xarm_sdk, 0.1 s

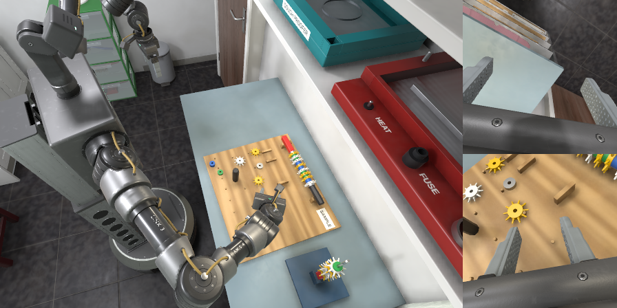R 504 -462 105, 55 52 -65, 69 -73 0, 49. L 350 190 334, 0 0 -100, 0 100 0, 110. Base. Camera 144 -731 1017, 30 46 -83, 84 -54 1
right.set_servo_cartesian([503.6, -462.1, 104.6, -179.8, -49.6, 43.1])
right.set_gripper_position(381)
left.set_servo_cartesian([349.6, 189.6, 333.8, 180.0, 0.0, -180.0])
left.set_gripper_position(850)
base.move(0.0, 0.0, 0.0)

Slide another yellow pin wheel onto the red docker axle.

right.set_servo_cartesian([515.3, -414.8, 81.0, -179.8, -49.6, 51.2])
left.set_servo_cartesian([349.6, 189.7, 333.7, 180.0, 0.0, -179.9])
base.move(0.0, 0.1, 0.0)
